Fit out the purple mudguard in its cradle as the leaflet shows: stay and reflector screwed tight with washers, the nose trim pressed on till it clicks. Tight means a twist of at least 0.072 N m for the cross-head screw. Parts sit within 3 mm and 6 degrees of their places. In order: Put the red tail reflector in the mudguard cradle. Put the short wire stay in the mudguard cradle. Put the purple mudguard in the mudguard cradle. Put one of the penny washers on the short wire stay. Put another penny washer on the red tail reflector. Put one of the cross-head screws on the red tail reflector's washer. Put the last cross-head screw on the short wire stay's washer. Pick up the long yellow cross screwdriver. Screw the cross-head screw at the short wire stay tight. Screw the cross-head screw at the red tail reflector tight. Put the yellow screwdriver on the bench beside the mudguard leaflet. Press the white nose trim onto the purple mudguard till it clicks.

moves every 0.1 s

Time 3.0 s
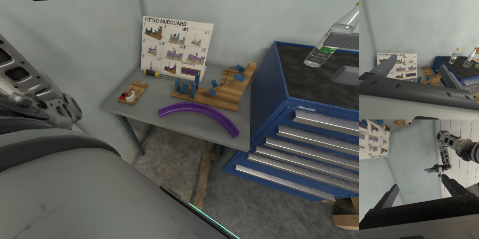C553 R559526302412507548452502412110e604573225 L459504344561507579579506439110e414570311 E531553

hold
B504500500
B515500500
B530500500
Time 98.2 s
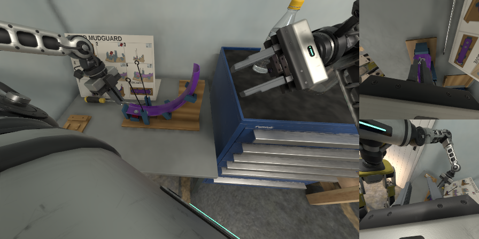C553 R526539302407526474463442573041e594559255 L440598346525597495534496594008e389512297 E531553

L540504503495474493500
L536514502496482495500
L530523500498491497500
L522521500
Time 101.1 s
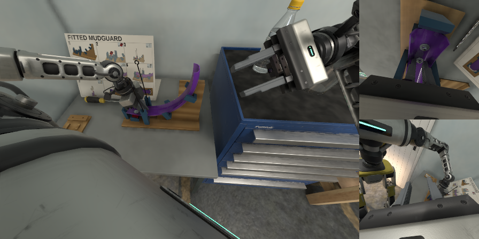C553 R526539302407526474463442573041e594559255 L461614347534594499506499600016e392531305 E531553

hold
hold
hold
L499492500
L496483500
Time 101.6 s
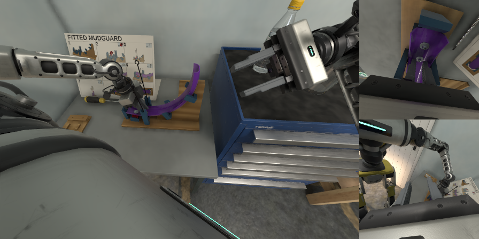C553 R526539302407526474463442573041e594559255 L460611347534594499506499600016e392530305 E531553

L486473501
L475467503
L462473511502500506500
L452485519503500513500
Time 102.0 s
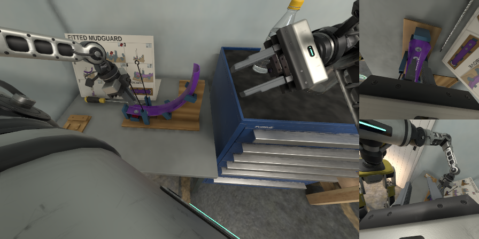C553 R526539302407526474463442573041e594559255 L447599350527596502506497600016e390516300 E531553

L447497526505499517500
L444505531506499520500
L443507533506499521500
L443508532506499521500
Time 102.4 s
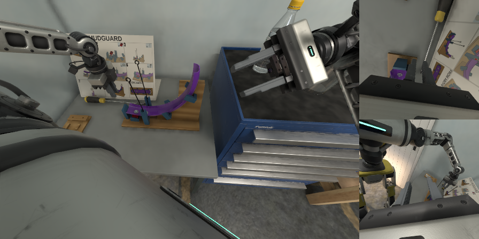C553 R526539302407526474463442573041e594559255 L422601363499600510507490599016e390515301 E531553

L447511529506499519500
L455517526505499515500
L472526517503499509500
L487532508502500504500
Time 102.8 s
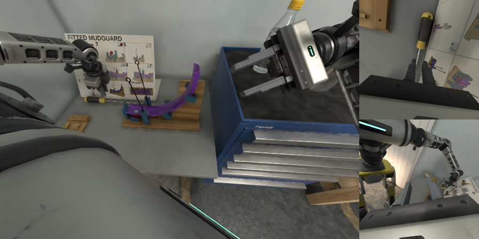C553 R526539302407526474463442573041e594559255 L406610372481597515508486599016e391524304 E531553

L496529503
L498521502
L499511501
hold
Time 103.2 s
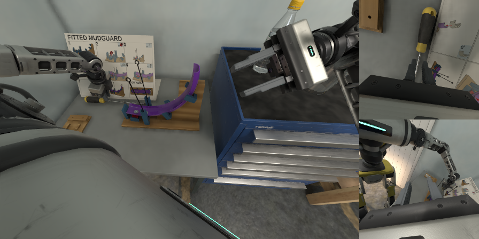C553 R526539302407526474463442573041e594559255 L405617373480597516508485599016e392531305 E531553

hold
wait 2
L500505500
L499510501499499500500
L498513502
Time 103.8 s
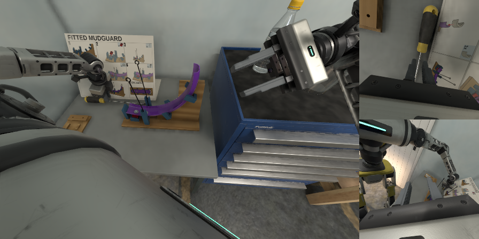C553 R526539302407526474463442573041e594559255 L405619373480597515507486599016e392533306 E531553

L498513503
L498512502
L498509501
hold
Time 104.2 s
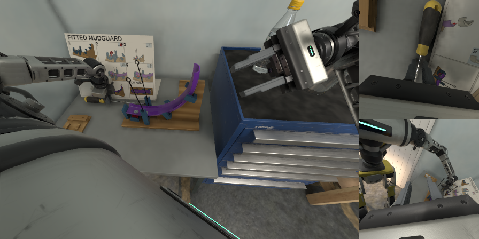C553 R526539302407526474463442573041e594559255 L404624374480597515507486599016e393537306 E531553

hold
hold
L500500500500500501484
hold
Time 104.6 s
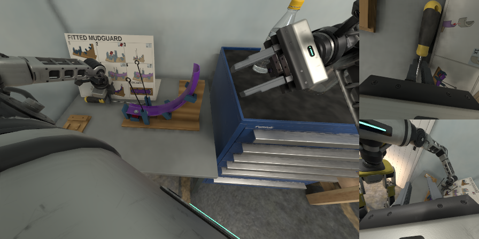C553 R526539302407526474463442573041e594559255 L404624374479597515507486599006e393538306 E531553

hold
hold
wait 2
R502496502504499501510 L501493500
R504490506509498501500 L501485500
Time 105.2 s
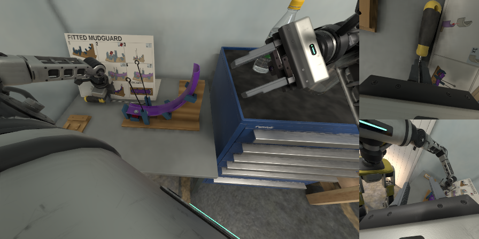C553 R527537302407527474463439570051e594559255 L405622374479597515507486599005e393537306 E531553

R506481510516497502500 L500475500
R508474513522496502500 L499466499500502499500
R511471515526496502500 L500457494500508498500
R511470515527495502500 L500450489499514498500e495448485
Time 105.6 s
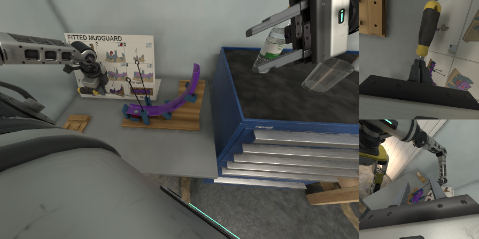C553 R531526308408532479462418543051e592551260 L404606372482597517515486598005e391523304 E531553

R511470514527494502500 L499446486498518498500e497449480
R510471514528494502500 L499444485498521497500e498452474
R509473513528494502500e497472508 L501444484498522497500e498460470
R509474511527494501500e500469506 L502444483498523497500
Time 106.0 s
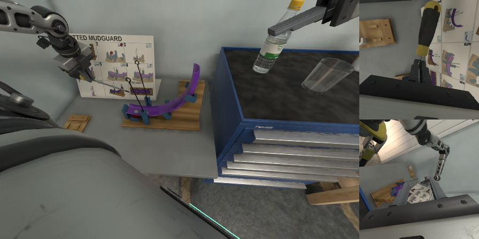C553 R535514314408537484462407502051e590539265 L405582366491598519544487589005e390503293 E531553

R509476510527493500500e499472503 L505444483497524496500
R508477509527493500500e499474503 L508445482497526496500
R507479508527492500500e500475500 L511447482497527496500e498494485
R507480506527492500500 L514448481497528496500e497496482
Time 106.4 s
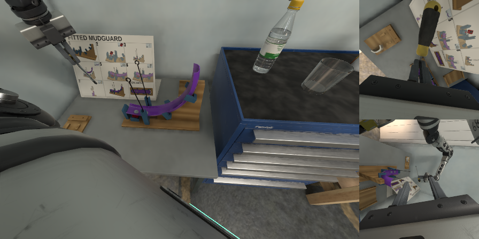C553 R539504318410542490465415460051e590526267 L409558358504599515574487566005e388496281 E531553

R507481505527492499500 L517451481497529495500
R506482504527491499500 L520454480497529495500
R505484503527491498500e500481497 L523458481498528494500
R505485502526491498500e502482495 L525462482499528494500
